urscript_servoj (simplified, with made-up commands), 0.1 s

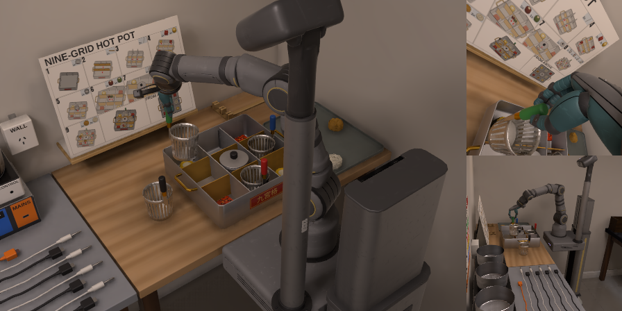R joints -22 8 3 93 -35 61 62, 500 117 259, -3 -5 -100, 90 -43 -1, 10, tips 12 27 104, 20 51 105, 6 49 105. Torso joints 519. Base. Camera -646 690 1109, 65 -44 -62, -58 -81 -3
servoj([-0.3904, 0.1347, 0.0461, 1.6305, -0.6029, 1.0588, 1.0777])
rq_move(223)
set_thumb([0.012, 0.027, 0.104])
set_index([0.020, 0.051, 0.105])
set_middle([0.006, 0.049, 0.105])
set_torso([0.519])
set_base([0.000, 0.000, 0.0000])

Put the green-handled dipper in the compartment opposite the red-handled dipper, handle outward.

servoj([-0.3826, 0.2422, -0.0022, 1.4997, -0.6441, 1.2285, 1.2663])
rq_move(255)
set_thumb([0.013, 0.038, 0.101])
set_index([0.019, 0.044, 0.103])
set_middle([0.005, 0.044, 0.103])
